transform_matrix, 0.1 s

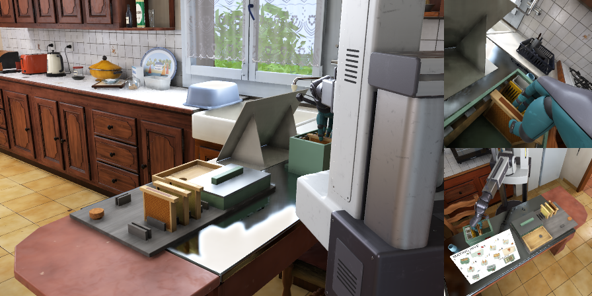R 723 -137 133, 8 6 -99, 68 -74 1, 22, tips 11 29 122, 21 66 123, 4 66 123, -13 67 120, -28 69 108. Base. Camera -692 563 550, 93 -21 -29, -22 -98 0
matrix: 0.732 0.677 0.080 0.723 0.674 -0.736 0.062 -0.137 0.101 0.009 -0.995 0.133; gripper: 0.022; thumb: 0.011 0.029 0.122; index: 0.021 0.066 0.123; middle: 0.004 0.066 0.123; ring: -0.013 0.067 0.120; little: -0.028 0.069 0.108
base: 0.000 0.000 0.000

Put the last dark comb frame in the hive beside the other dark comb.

matrix: 0.732 0.677 0.080 0.724 0.674 -0.736 0.062 -0.136 0.101 0.009 -0.995 0.138; gripper: 0.021; middle: 0.004 0.065 0.123; little: -0.028 0.068 0.108
